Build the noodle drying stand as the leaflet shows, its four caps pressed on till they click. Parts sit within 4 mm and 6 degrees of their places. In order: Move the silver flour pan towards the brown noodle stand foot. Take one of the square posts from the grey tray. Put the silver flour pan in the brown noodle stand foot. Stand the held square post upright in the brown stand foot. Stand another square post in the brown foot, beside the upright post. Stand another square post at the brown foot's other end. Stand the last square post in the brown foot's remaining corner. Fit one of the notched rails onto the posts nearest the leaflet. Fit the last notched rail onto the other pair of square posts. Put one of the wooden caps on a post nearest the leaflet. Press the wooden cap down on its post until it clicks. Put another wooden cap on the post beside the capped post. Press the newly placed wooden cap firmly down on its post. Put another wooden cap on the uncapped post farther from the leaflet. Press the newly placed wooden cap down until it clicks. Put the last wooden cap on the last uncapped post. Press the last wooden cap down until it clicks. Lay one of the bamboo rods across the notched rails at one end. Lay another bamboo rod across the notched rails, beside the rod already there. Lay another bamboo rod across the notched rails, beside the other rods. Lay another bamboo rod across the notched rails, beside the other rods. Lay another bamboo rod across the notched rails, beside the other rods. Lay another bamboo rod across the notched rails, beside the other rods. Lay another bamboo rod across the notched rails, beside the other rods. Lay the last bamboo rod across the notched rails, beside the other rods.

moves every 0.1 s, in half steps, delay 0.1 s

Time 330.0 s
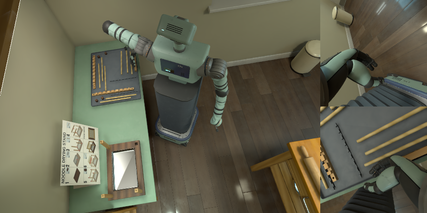C565 R421853508522546414453582532025t512520604i518558605m503559605e396753514 L590936405461591511419472448030t513482604i517439605m503440605e589825423

R494502521521466546500
R494504523525466546500
R494504525528464543500
R497502528530464541500
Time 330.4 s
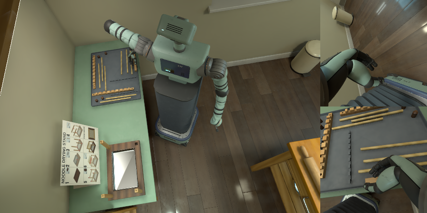C565 R419855514523567430420555526025t512520604i518558605m503559605e398753517 L590936405461591511419472448030t513482604i517439605m503440605e589825424

R497502530534466539500
R497502534538466536500
R498502536539466532500
R498502538541466528500
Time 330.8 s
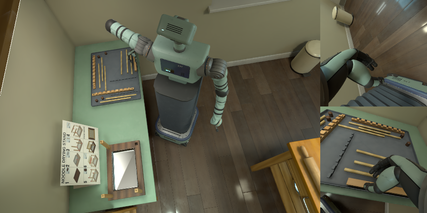C565 R418857523516589457404523513025t512520604i518558605m503559605e400754519 L590936405461591511419472448030t513482604i517439605m503440605e589825424

R500502538543466526500
R500504536543470524500
R499504532538474518500
R501504526529480513500
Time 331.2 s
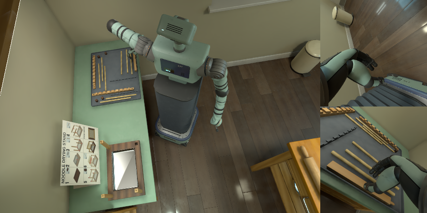C565 R417859533504599490400504493025t512520604i518558605m503559605e402756521 L590936405461591511419472448030t513482604i517439605m503440605e589825423

R501512512517490508500
R500520502
R500514498
hold
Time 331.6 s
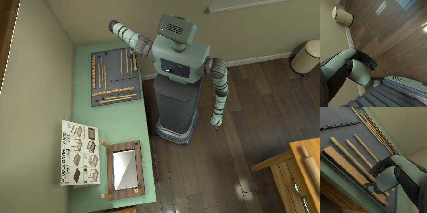C565 R417862536500600500401500486025t512520604i518558605m503559605e403760522 L590936405461591511419472448030t513482604i517439605m503440605e589825423

R500498498
hold
R502498498500500498500
R500508498502500484500
R496518498505498471500
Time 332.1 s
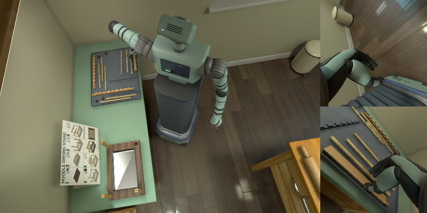C565 R417863536502600500401502486025t512520604i518558605m503559605e403760522 L590936405461591511419472448030t513482604i517439605m503440605e589825423

R494524497505498465500
R494524497505500465500
R492514497504500480500
R490504497503500492500
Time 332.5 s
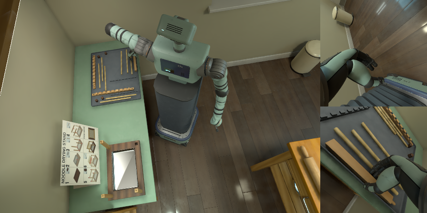C565 R417869536525597503404526486025t512520604i518558605m503557605e398760517 L590936405461591511419472448030t513482604i517439605m503440605e589825423

R485502495
R481502496500500502500
R488504497497500510500m500504501
R496508498496500519500m500505502
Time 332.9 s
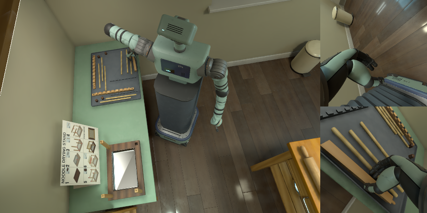C565 R414869536525597504404526486024t512520604i518557605m504555604e397759515 L590937405461591511419472448030t513482604i517439605m503440605e589825423

R502512498495500527500t501502500m500506502
R504514498495500531500i500503501
R504512498496500524500m500507503
R500510498496500517500i500504501m500508503
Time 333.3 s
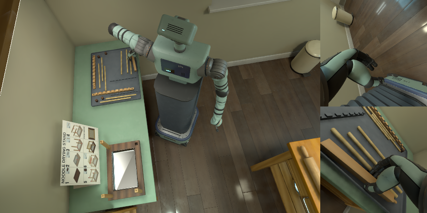C565 R414870536506600501401506485022t513521604i518556605m504555604e402763520 L590937405461591511419472448030t513482604i517439605m503440605e589825423

R498508498497500508500t500499500m500509503
Rt500499500
Rm499509503
hold
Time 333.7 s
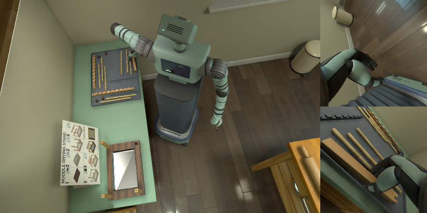C565 R414870536500600500401500485023t513521604i518558605m504557604e405766522 L590937405461591511419472448030t513482604i517439605m503440605e589825423

Rt500504500i500494500m500494501
Rt501506501i500489500m500491501
hold
Rm500496501
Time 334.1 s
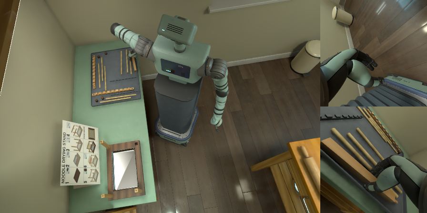C565 R414870536500600500401500485017t513522605i518551606m503552606e405766522 L590937405461591511419472448030t513482604i517439605m503440605e589825423

Rt500507499m500498501
Rm500500501
hold
Rt501509498i500496498
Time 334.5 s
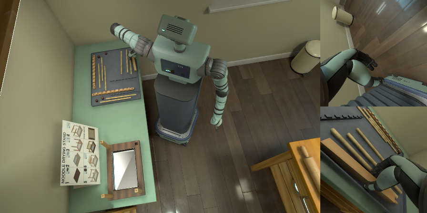C565 R414870536500600500401500485016t513521606i518550606m503551607e405766522 L590937405461591511419472448030t513482604i517439605m503440605e589825423

Rt501508498
hold
hold
hold
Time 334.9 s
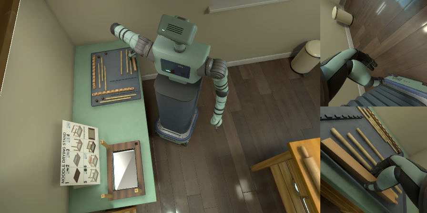C565 R414870536500600500401500485016t513522606i518550606m503551607e405766522 L590937405461591511419472448030t513482604i517439605m503440605e589825423

hold
hold
R498502498
R498496498
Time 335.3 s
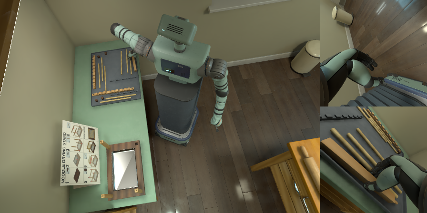C565 R414870536500600500401500485016t513522605i518550606m503551607e405766522 L590937405461591511419472448030t513482604i517439605m503440605e589825423

R498482498
R498466498m500497500
R500452498m500494500
R502448496m500493499
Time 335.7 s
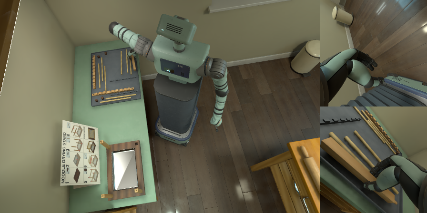C565 R414866536500600500401500485016t513522605i518550606m503551608e403762522 L590936405461592511419472448030t513482604i517439605m503440605e589825424

R502464496m500493499
Rm500493499
Rt499508498
hold
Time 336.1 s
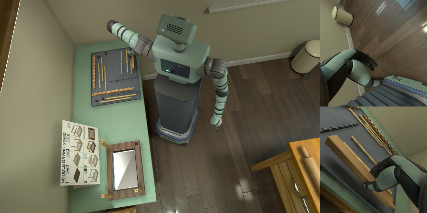C565 R414860536500600500401500485016t514521605i518550606m503549609e401757521 L590936405461591511419472448030t513482604i517439605m503440605e589825423

hold
hold
R498478476488506497500
R493458452473512495500
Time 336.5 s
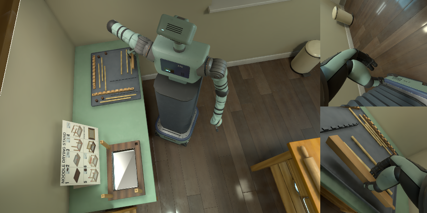C565 R414860535501600498401500486016t514521605i518550606m503549609e401757521 L590936405461591511419472448030t513482604i517439605m503440605e589825424

R489444433461516492500
R486440419452520487500
R485444411448522485500
R486452405444524483500
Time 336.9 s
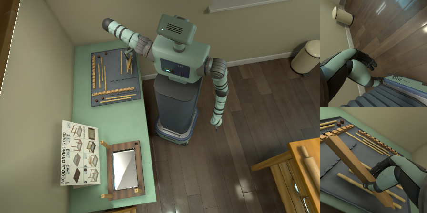C565 R411848519506595468400506499016t514521605i518550606m503549609e397748516 L590936405461591511419472448030t513482604i517439605m503440605e589825423

R486462403444522480500
R486470403443522476500
R488476401443522472500
R490478400445518469500
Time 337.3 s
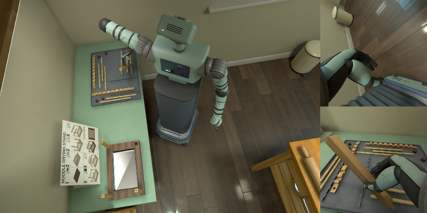C565 R408840496511571431404525510016t514521605i518550606m503549609e394744510 L590936405461591511419472448030t513482604i517439605m503440605e589825423

R490480402446516467500
R490482402448516463500
R492482402452514459500
R494482404454510458500
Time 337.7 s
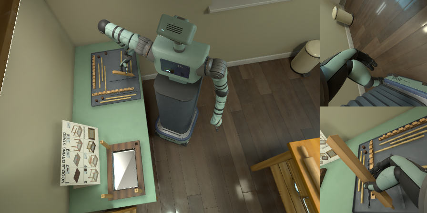C565 R406835474515535407415553506016t514521605i518550606m503549609e392744508 L590936405461591511419472448030t513482604i517439605m503440605e589825424

R494484404455508456500
R496484404457506452500
R499484406459502450500
R501486405463500449500
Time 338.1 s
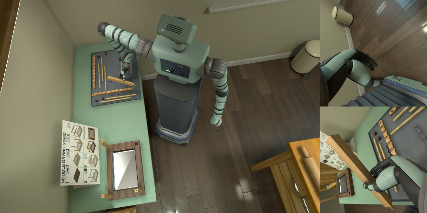C565 R405831453514496401439578488016t514521605i518550606m503549609e391748506 L590936405461591511419472448030t513482604i517439605m503440605e589825424

R502486403467498447500e488534485
R502486403470494445500e490532481
R504486403472490444500
R508484403476488444500
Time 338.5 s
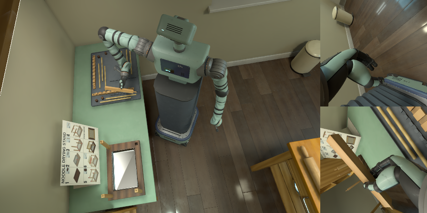C565 R405827432509466407475590465016t514521605i518550606m503549609e389755504 L590936405461591511419472448030t513482604i517439605m503440605e589825423

R510484402482484441500
R512484402484482441500
R516486402488480441500
R520486399494476442500
